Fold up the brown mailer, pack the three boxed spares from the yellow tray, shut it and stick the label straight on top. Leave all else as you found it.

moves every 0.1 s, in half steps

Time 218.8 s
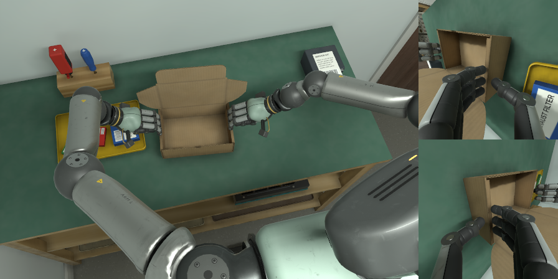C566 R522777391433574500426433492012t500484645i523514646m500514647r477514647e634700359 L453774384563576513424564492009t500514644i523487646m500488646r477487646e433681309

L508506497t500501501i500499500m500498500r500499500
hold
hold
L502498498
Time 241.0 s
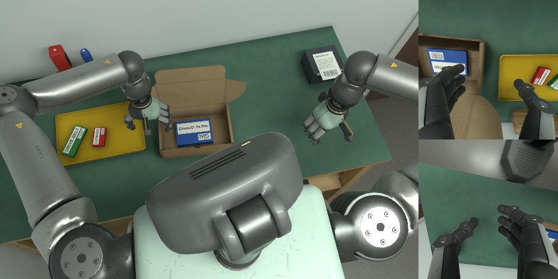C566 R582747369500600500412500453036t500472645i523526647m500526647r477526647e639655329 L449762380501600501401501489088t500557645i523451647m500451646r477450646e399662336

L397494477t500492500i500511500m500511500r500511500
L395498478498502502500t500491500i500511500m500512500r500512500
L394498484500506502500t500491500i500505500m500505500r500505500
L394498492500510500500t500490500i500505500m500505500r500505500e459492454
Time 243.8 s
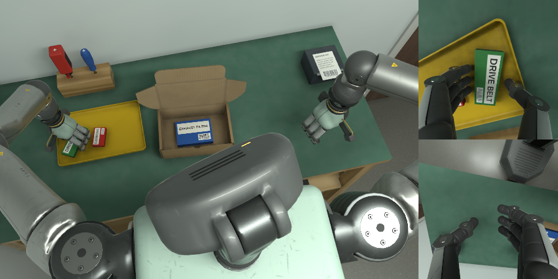C566 R582747369500600500412500453036t500472645i523526647m500526647r477526647e639655329 L381792380502600500405502530060t500539645i523462647m500461646r477462647e383674320

hold
L502506498
hold
L501502496t500502500
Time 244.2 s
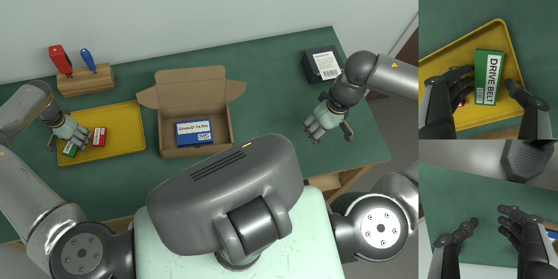C566 R582747369500600500412500453036t500472645i523526647m500526647r477526647e639655329 L381792380501600500405501530060t500540645i523462647m500461646r477462647e383674320

L501498496
L500496498t500497500i500504500m500503500r500503500
L500496498t500492500i500507500m500507500r500507500
Lt500489500i500510500m500510500r500510500
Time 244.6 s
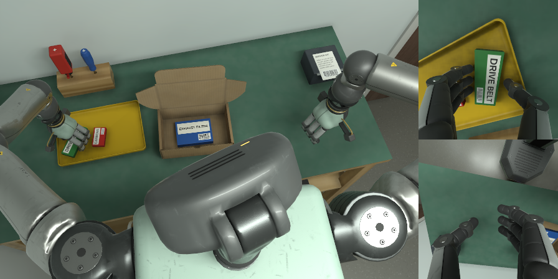C566 R582747369500600500412500453036t500472645i523526647m500526647r477526647e639655329 L381792380502600499405502530053t500536645i523466647m500465646r477466647e383674320

Lt500488500i500511500m500511500r500511500
Lt500497500i500502500m500502500r500502500
Lt500494499i500503499m500503499r500503499
Lt500491498i500504499m500504499r500504499
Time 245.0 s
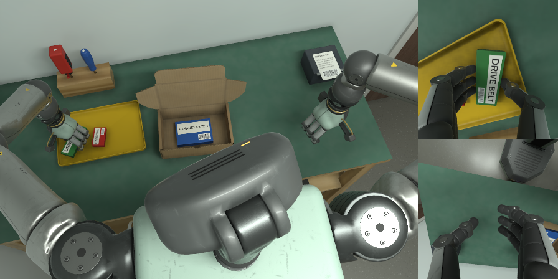C566 R582747369500600500412500453036t500472645i523526647m500526647r477526647e639655329 L381791380502600499405502530042t500531645i523471647m500471646r477471646e383674320

Li500505499
Lt500490498i500506499m500505499r500506499
hold
Lm500505499
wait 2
L502450498
L502404498
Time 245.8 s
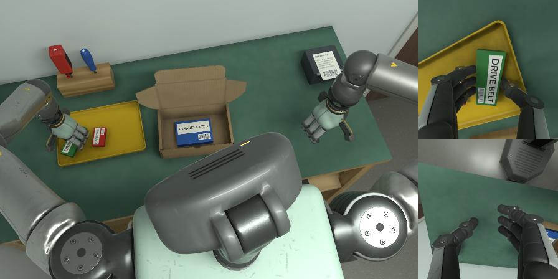C566 R582747369500600500412500453036t500472645i523526647m500526647r477526647e639655329 L381791380502600499405502530040t500530645i523472647m500472646r477472646e382672319

L508392499500498500500e483440482
L519408495500494500500e488448488
L542424494500490500500
L563448490498484500500
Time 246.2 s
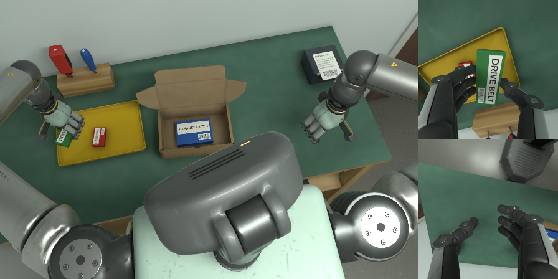C566 R582747369500600500412500453036t500472645i523526647m500526647r477526647e639654329 L386768379502600500403502526040t500530645i523472647m500472646r477472646e377660314

L585468489498478500500
L599482489498474500500
L607488486500472502500
L609490487500472502500e521496531
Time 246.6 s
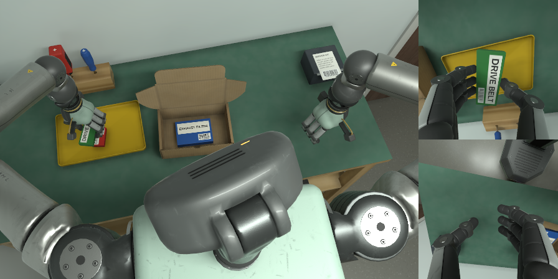C566 R582747369500600500412500453036t500472645i523526647m500526647r477526647e639654330 L406763377501600500400500507040t500530645i523472647m500472646r477472646e379660315

L610492489498474500500
L607494496498480500500
L610500503500484498500
L607502510500490498500
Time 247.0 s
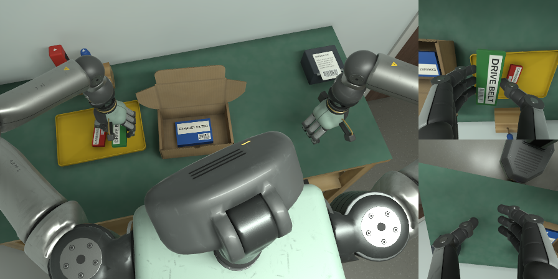C566 R582747369500600500412500453036t500472645i523526647m500526647r477526647e639654330 L430762377500600500400500491040t500530645i523472647m500472646r477472646e386660325

L607502514500496498500e562506559
L604504520e568506560
L605504522500500498500e574512558
L604504520499500496500e575514551
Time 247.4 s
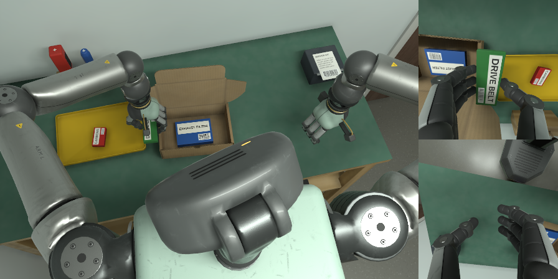C566 R582747369500600500412500453036t500472645i523526647m500526647r477526647e639655329 L453763381500600500401500489040t500530645i523472647m500472646r477472646e401662338

L607504522e582512548
L604506520502500498500e586514546
L604506520502500498500e589514539
L596504520
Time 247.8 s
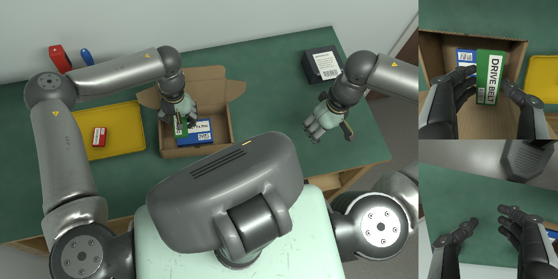C566 R582747369500600500412500453036t500472645i523526647m500526647r477526647e639655329 L477765387502600500401502489040t500530645i523472647m500472646r477472646e420665347

L558502509
L518500501
L496498499
hold
